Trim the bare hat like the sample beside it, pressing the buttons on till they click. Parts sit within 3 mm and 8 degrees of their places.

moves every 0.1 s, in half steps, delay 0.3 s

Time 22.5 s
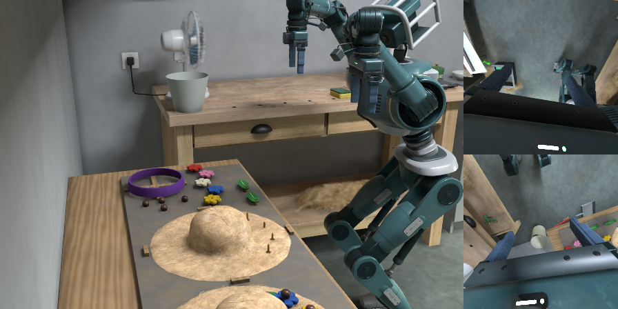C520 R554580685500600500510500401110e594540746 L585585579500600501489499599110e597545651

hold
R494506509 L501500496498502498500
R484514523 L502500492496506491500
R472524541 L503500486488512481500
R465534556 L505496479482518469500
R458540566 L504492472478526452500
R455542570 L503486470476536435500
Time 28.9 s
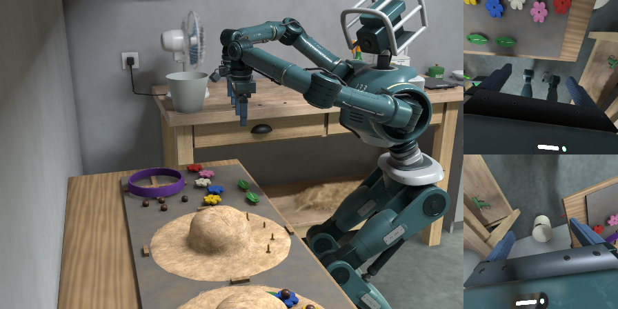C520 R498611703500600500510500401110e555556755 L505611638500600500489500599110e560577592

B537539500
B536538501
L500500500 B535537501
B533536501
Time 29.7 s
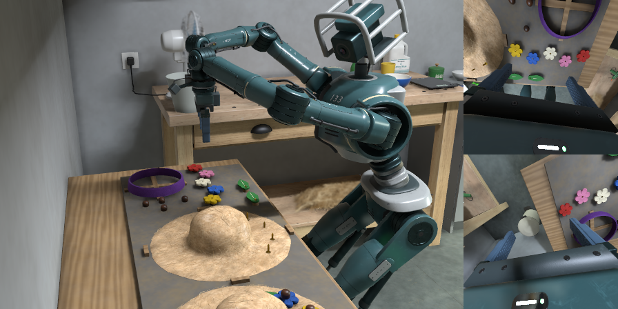C520 R471611666500600500511500401110e528556719 L478611602500600500489500599110e533577556

B521522501
B518519500
B514515500
B510511500
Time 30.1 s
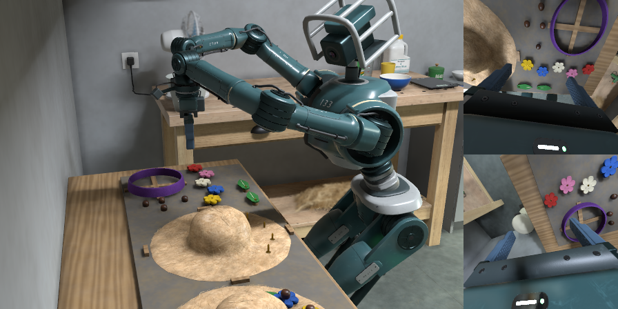C520 R461611653500600500511500401110e517556705 L468611589500600500489500599110e523577542

B507507500
hold
hold
hold
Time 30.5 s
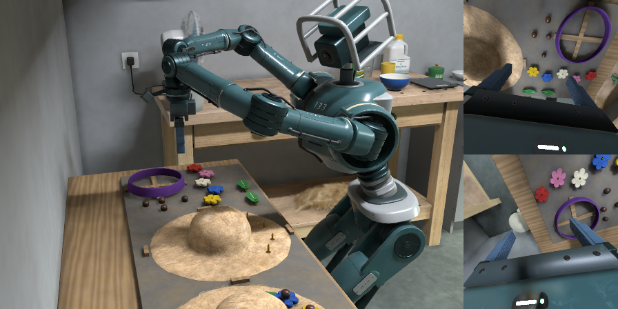C520 R456611647500600500511500401110e512556698 L463611582500600500489500599110e518577534

hold
hold
R491514494500502500460 L487514503500502500460
R482530490500502500460 L472528506500504500460
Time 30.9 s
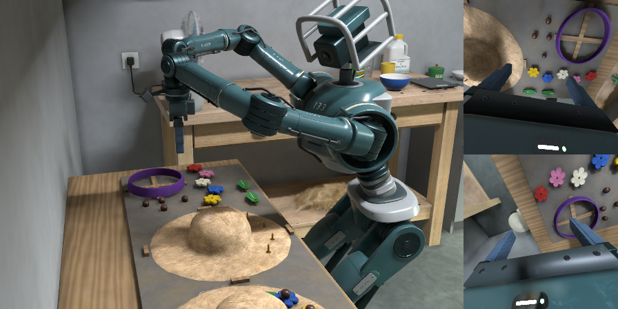C520 R456611647500600500511500401110e511556697 L463611582500600500489500599110e517577534

R471550483500506500460 L455548508500506500460
R464562479500508500460e466542478 L444560510500508500460
R460574477500510500460e463550473 L438572511500510500460
R461578475500512500460 L438576512500512502460
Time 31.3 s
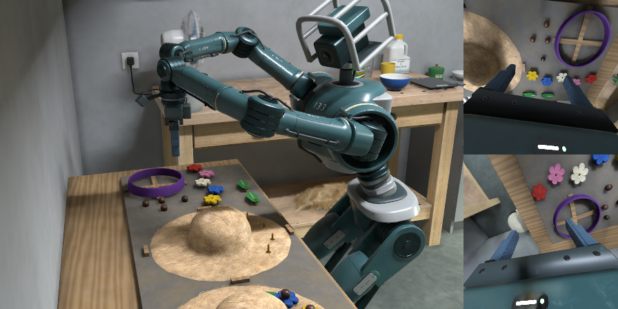C520 R453615645500600500510500400091e510558695 L459615583500600500491500600092e515578535

R464572477500512502460 L444574510500510502460
R471562481500508502460 L455564508500508502460
R480546487500504500460 L468546505500506500460
R488530491500502500460 L477530503500504500460
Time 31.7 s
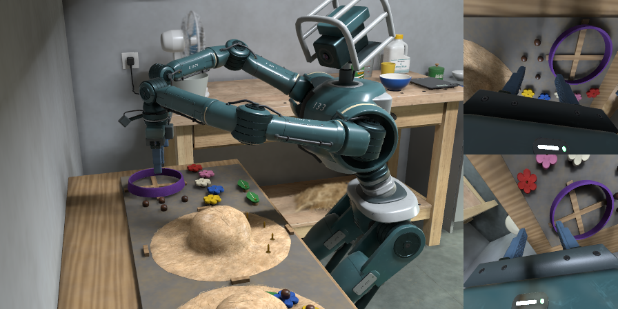C520 R445630640501600500502500400055e502567689 L446630585500600500498500600056e510586545

R493514496 L489516502500502502466
hold
hold
hold
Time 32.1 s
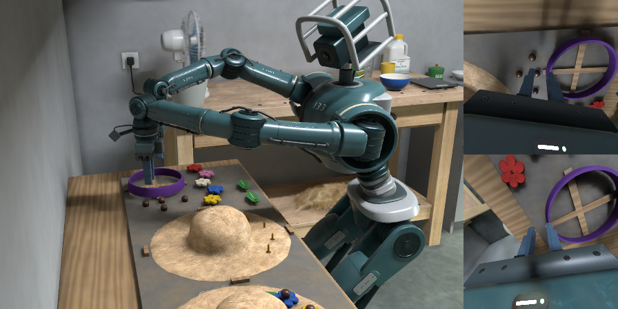C520 R441639638500600500498500400019e499574684 L440639586501600500502500600020e507592553

hold
hold
R498514500 L500514502
R498530502 L499530504
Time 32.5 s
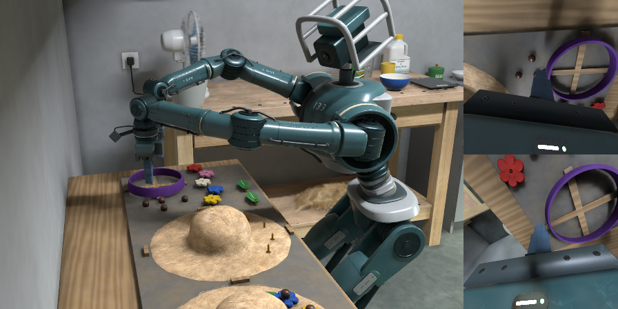C520 R441639638500600500498500400000e498574684 L440639586500600500502500600000e507592553

R498542502 L499540504
R498540502 L502538502
R498534500 L502532500
R500528500 L500528500
R502516500 L500516500
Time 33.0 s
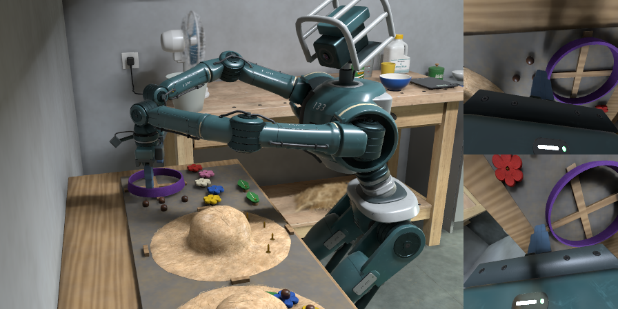C520 R441645638500600500498500400000e498577684 L440644587500600500502500600000e507594553

hold
R500500500 L500500500
hold
R500500498
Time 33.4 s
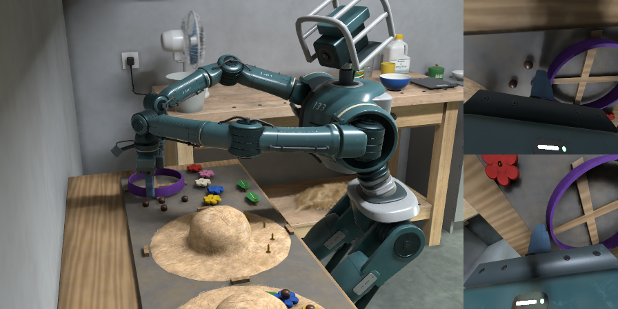C520 R440651638500600500498500400000e497579685 L440650587500600500502500600000e507597552

R500500492 L501500506
R501500486 L501500513
R499500485 L501500515
R498500489 L501500513
R500500490 L501500513
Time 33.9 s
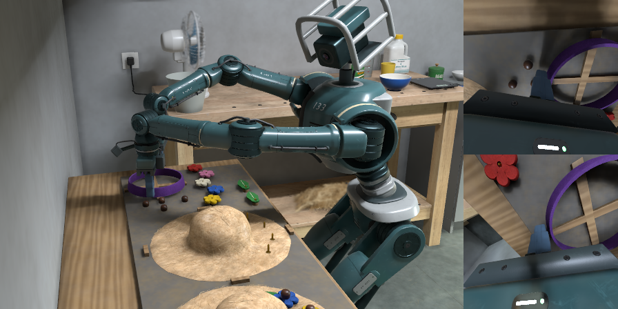C520 R440650637500600500498500400000e497580684 L440650587500600500502500600000e507597552

R500496490 L499498512
R502484492 L500484510
R502468492 L500468508
R504446493498502502500e511470498 L503446507502504498500
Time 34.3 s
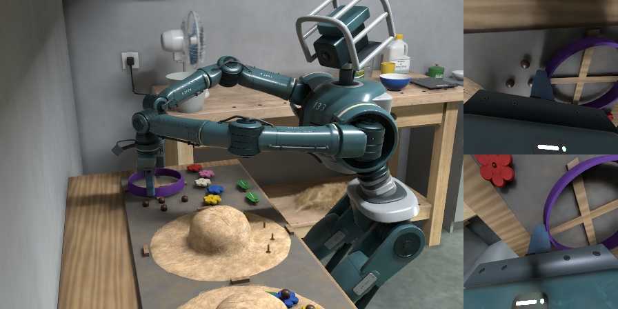C520 R440651636500600501498501400000e496580682 L440650588500600499502501600000e507597554

R510430492498504502500e515458499 L505432505502506498500
R525422491498506500500 L516424504502506500500
R545426490498508500500 L531426501502508500500
R571444485498510500500 L557442494502510500500
